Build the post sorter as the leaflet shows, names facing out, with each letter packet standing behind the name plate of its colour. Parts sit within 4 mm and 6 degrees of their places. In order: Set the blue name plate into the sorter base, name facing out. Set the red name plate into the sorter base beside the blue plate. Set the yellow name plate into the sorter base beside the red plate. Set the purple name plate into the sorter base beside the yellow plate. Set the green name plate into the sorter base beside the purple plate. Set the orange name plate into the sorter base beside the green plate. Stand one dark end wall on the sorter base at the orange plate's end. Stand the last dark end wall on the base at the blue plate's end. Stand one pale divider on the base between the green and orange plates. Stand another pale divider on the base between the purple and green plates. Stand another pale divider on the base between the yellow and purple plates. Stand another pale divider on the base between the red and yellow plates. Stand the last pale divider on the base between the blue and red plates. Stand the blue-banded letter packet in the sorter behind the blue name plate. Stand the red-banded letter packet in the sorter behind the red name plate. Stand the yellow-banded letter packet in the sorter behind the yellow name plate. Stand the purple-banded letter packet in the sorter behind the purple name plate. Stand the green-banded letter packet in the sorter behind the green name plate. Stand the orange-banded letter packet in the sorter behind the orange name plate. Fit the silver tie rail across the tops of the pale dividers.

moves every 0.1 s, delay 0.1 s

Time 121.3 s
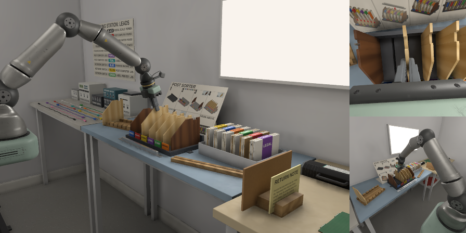C512 R477572617526594521564500423005e390473572

R502500502
R502501502
R501502501
R500503500
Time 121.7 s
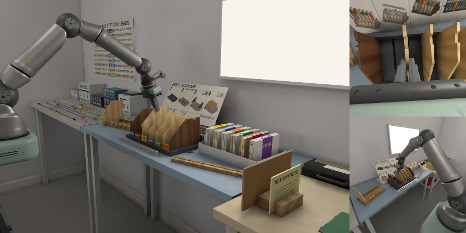C512 R478572617525594521564500423005e390474572

R500504500
R500505500
R500506501
R500506501
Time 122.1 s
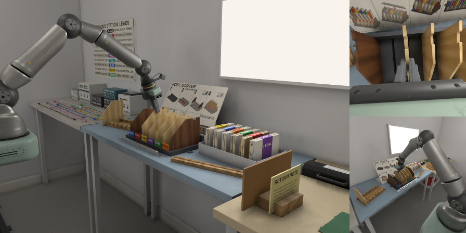C512 R478575617526594522564500423005e391474572

R501505501
R501506501500500501500
R502507502499500502500
R501505502499500502500
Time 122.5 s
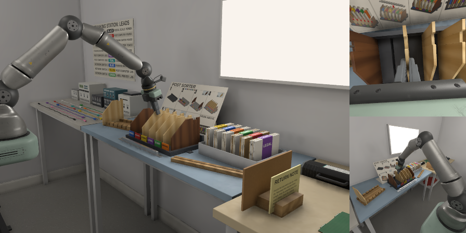C512 R478577617525595520563500423005e392476573

R501504502499500502500
R501503501
hold
hold
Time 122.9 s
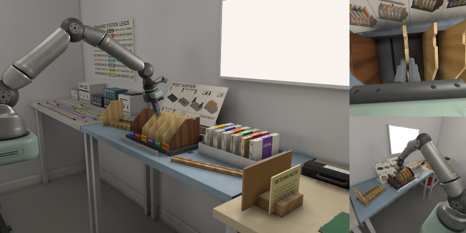C512 R479578618523596519563500422005e393478575

R500501500500499500510
R499501500500499500508
R500501500
hold
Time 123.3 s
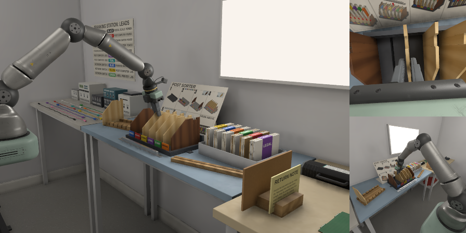C512 R479579618523596519564500423013e393478575

hold
R500498500
R500494500
R500487500
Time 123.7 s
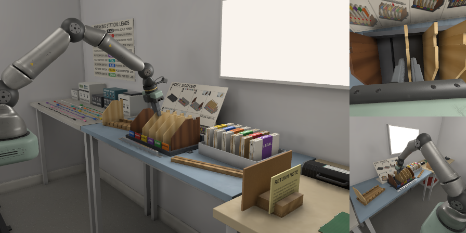C512 R479578618522596519564500423013e394478574

R499479501
R497474503
R491475509
R482484517500499500500
